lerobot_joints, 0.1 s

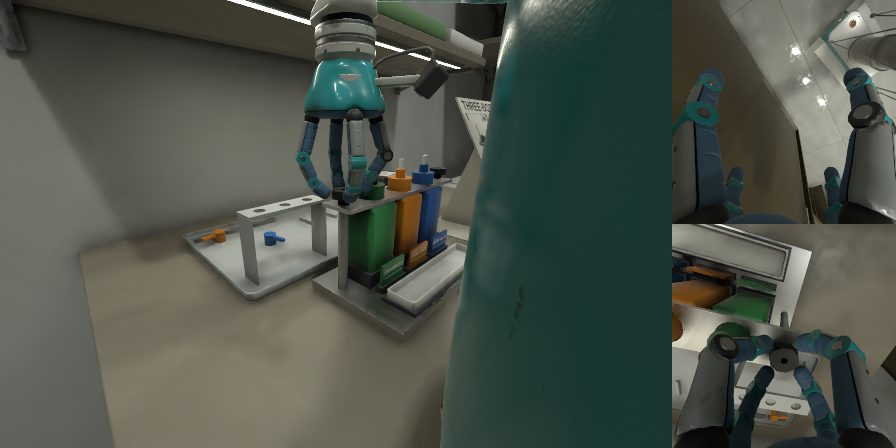R joints 59 103 -51 142 -76 82 -167, 274 -355 152, 0 0 -100, 72 70 0, 32, tips 0 -23 123, 23 0 123, 0 23 123, -23 0 123. L joints 84 96 -58 114 -66 103 -48, 359 397 278, 0 0 -100, 0 -100 0, 126, tips 0 73 123, 73 0 123, 0 -73 123, -73 0 123. Torso joints 479. Base. Head -60 20. Camera 123 -80 222, 47 -81 -35, -86 -51 0
{"right_j1.pos": 59.1, "right_j2.pos": 102.5, "right_j3.pos": -50.8, "right_j4.pos": 142.4, "right_j5.pos": -76.1, "right_j6.pos": 82.3, "right_j7.pos": -167.4, "right_grip.pos": 26, "right_thumb_x.pos": 0.0, "right_thumb_y.pos": -22.8, "right_thumb_z.pos": 122.5, "right_index_x.pos": 23.2, "right_index_y.pos": 0.0, "right_index_z.pos": 123.1, "right_middle_x.pos": 0.0, "right_middle_y.pos": 22.9, "right_middle_z.pos": 122.8, "right_ring_x.pos": -22.7, "right_ring_y.pos": 0.0, "right_ring_z.pos": 122.9, "left_j1.pos": 84.1, "left_j2.pos": 95.6, "left_j3.pos": -58.1, "left_j4.pos": 113.9, "left_j5.pos": -66.4, "left_j6.pos": 102.7, "left_j7.pos": -48.3, "left_grip.pos": 100, "left_thumb_x.pos": 0.0, "left_thumb_y.pos": 72.7, "left_thumb_z.pos": 123.1, "left_index_x.pos": 72.8, "left_index_y.pos": 0.0, "left_index_z.pos": 123.1, "left_middle_x.pos": 0.0, "left_middle_y.pos": -72.8, "left_middle_z.pos": 123.1, "left_ring_x.pos": -72.8, "left_ring_y.pos": 0.0, "left_ring_z.pos": 123.1, "t1.pos": 478.8, "forward.pos": 0.0, "left.pos": 0.0, "turn_left.pos": 0.0, "pan.pos": -59.5, "tilt.pos": 20.5}

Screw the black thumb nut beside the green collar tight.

{"right_j1.pos": 58.9, "right_j2.pos": 102.4, "right_j3.pos": -50.8, "right_j4.pos": 142.3, "right_j5.pos": -76.2, "right_j6.pos": 82.4, "right_j7.pos": -168.3, "right_grip.pos": 26, "right_thumb_x.pos": 0.0, "right_thumb_y.pos": -22.9, "right_thumb_z.pos": 122.5, "right_index_x.pos": 23.3, "right_index_y.pos": 0.0, "right_index_z.pos": 123.0, "right_middle_x.pos": 0.0, "right_middle_y.pos": 22.6, "right_middle_z.pos": 122.8, "right_ring_x.pos": -23.1, "right_ring_y.pos": 0.0, "right_ring_z.pos": 123.0, "left_j1.pos": 84.2, "left_j2.pos": 95.6, "left_j3.pos": -58.1, "left_j4.pos": 113.9, "left_j5.pos": -66.4, "left_j6.pos": 102.7, "left_j7.pos": -48.3, "left_grip.pos": 100, "left_thumb_x.pos": 0.0, "left_thumb_y.pos": 72.7, "left_thumb_z.pos": 123.1, "left_index_x.pos": 72.8, "left_index_y.pos": 0.0, "left_index_z.pos": 123.1, "left_middle_x.pos": 0.0, "left_middle_y.pos": -72.8, "left_middle_z.pos": 123.1, "left_ring_x.pos": -72.8, "left_ring_y.pos": 0.0, "left_ring_z.pos": 123.1, "t1.pos": 478.9, "forward.pos": -0.1, "left.pos": 0.0, "turn_left.pos": 0.0, "pan.pos": -59.5, "tilt.pos": 20.5}
